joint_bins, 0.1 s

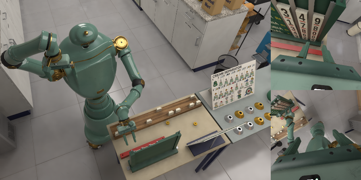R joints 170 33 -117 82 -100 153 -173, 338 -221 633, 5 -1 -100, -43 -90 -2, 110. L joints 59 3 -58 80 38 -90 75, 626 -25 171, 71 -13 -69, -18 -98 0, 43. Torso joints 351. Base. Camera 1068 -272 1364, -51 33 -79, 54 84 0

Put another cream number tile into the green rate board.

128 128 128 128 128 128 128 255 116 131 124 146 123 116 139 99 128 128 128 128
